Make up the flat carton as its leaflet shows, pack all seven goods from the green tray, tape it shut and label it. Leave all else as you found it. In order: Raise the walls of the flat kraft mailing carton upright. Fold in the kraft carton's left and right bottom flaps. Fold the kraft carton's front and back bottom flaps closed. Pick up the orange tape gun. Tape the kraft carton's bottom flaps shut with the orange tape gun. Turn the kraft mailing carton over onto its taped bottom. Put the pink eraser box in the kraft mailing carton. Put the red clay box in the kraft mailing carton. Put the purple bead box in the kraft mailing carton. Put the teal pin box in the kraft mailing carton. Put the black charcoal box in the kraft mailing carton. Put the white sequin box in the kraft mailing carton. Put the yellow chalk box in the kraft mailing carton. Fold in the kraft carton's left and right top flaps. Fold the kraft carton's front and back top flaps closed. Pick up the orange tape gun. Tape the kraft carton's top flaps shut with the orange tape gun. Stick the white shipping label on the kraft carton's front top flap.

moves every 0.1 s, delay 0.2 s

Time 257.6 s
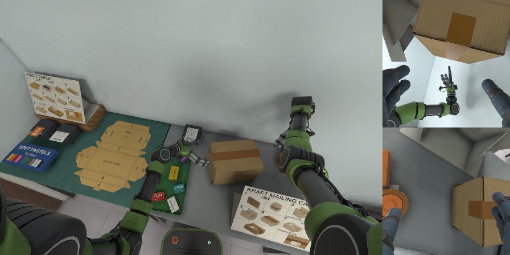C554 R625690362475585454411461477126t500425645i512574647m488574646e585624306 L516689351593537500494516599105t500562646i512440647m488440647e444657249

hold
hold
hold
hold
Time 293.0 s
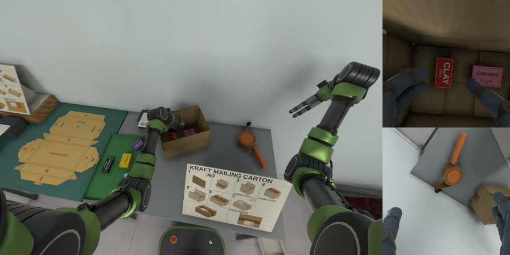C554 R623636380464592513424480438126t500425646i512574647m488574647e591628299 L473696392492597523594500533060t500540645i512462647m488462647e450647287

L466442491498492496500
L447459487497488494500
L431478484496485492500m500499500
L421494483495482492500
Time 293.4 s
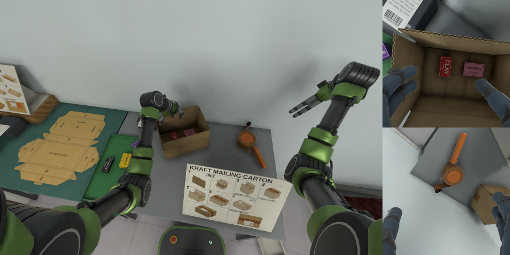C554 R623636380464592513424479438126t500425646i512574647m488574647e591628299 L470672391493597522593498536086t500552645i512449647m488449647e449646290

L419511483495482492500
L422524483494482494500
L430539484493483495500
L439551486492485497500
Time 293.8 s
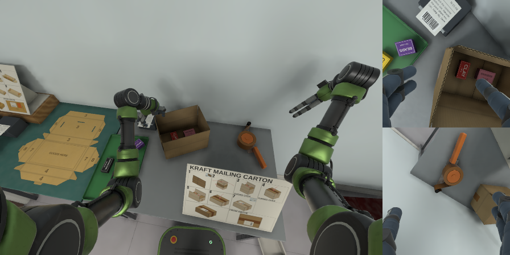C554 R623636380464592513424480438126t500425646i512574647m488574647e591628299 L447667386499599517585492553086t500552645i512449647m488449647e441647288

L450559489492486498500
L458562491491488500500
L467560492492490501500
L473553493494492501500
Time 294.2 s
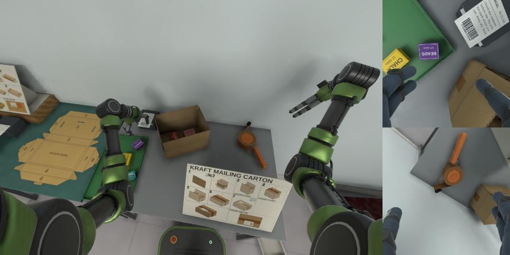C554 R623636380464592513424480438126t500425646i512574647m488574647e591628299 L427682381501600509574493567086t500552645i512449647m488449647e435649284

L483536495496495501500
hold
L496506498
hold
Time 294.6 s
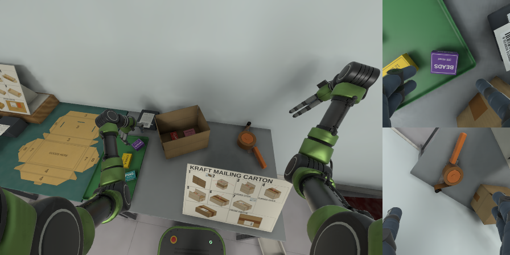C554 R623636380464592513424480438126t500425646i512574647m488574647e591628299 L417701379501600500566499575086t500552645i512449647m488449647e433648283

hold
hold
L501512499t500494500i500505500m500505500
L502524499
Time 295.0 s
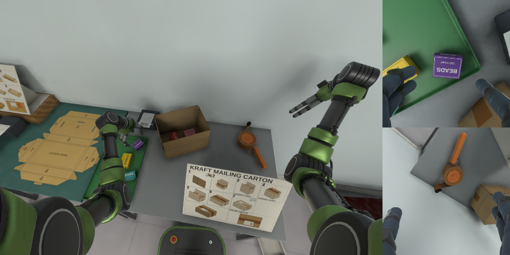C554 R623636380464592513424480438126t500425646i512574647m488574647e591628299 L416701379500600500566500575086t500552645i512449647m488449647e433648283

L502535499m500505500
L501537499t500494500i500505500m500505500
L500534499t500495500i500505500m500505500
L500529499t500495500i500505500m500505500
